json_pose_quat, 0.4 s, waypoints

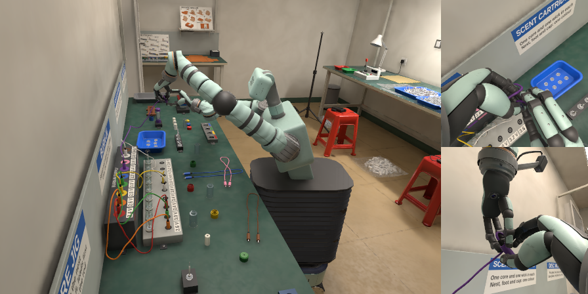R 653 -10 317, 96 13 -26, 29 -50 82, 23, tips 12 21 104, 20 58 105, 6 56 105. L 661 0 325, -21 -33 -92, -97 -9 25, 4, tips 14 -29 105, 20 -45 105, 5 -48 106. Base. Camera 436 1305 747, -2 -89 -45, -100 0 5
{"right": {"position": [0.653, -0.010, 0.317], "rotation": [0.258, 0.665, 0.431, 0.552], "gripper": 0.023, "thumb": [0.012, 0.021, 0.104], "index": [0.020, 0.058, 0.105], "middle": [0.006, 0.056, 0.105]}, "left": {"position": [0.661, 0.000, 0.325], "rotation": [0.197, 0.737, -0.646, 0.033], "gripper": 0.004, "thumb": [0.014, -0.029, 0.105], "index": [0.020, -0.045, 0.105], "middle": [0.005, -0.048, 0.106]}, "base": [0.000, 0.000, 0.000]}

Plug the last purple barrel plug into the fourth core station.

{"right": {"position": [0.636, -0.012, 0.321], "gripper": 0.022, "thumb": [0.013, 0.022, 0.105], "index": [0.020, 0.057, 0.106], "middle": [0.005, 0.056, 0.105]}, "left": {"position": [0.660, 0.002, 0.323], "gripper": 0.000, "thumb": [0.014, -0.038, 0.101], "index": [0.019, -0.041, 0.104], "middle": [0.005, -0.042, 0.104]}}
